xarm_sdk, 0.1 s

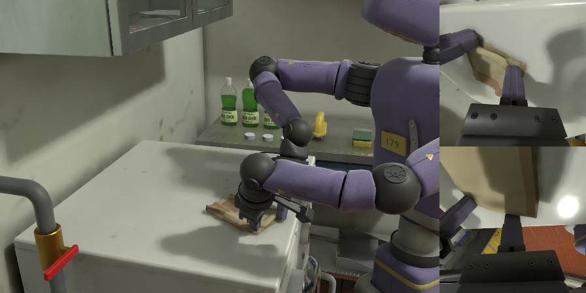R 312 -112 866, 34 20 -92, -85 -35 -39, 0. L 386 -101 869, -23 -40 -89, 82 41 -40, 0. Camera 813 580 1358, -42 -83 -37, -89 46 -2
right.set_servo_cartesian([312.0, -111.8, 866.5, -156.9, 2.9, -66.3])
right.set_gripper_position(0)
left.set_servo_cartesian([385.6, -100.6, 869.2, -155.7, 13.4, 122.9])
left.set_gripper_position(0)

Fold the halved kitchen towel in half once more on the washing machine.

right.set_servo_cartesian([312.2, -111.9, 863.9, -157.0, 3.0, -66.3])
right.set_gripper_position(3)
left.set_servo_cartesian([389.8, -98.5, 868.3, -155.7, 13.4, 122.9])
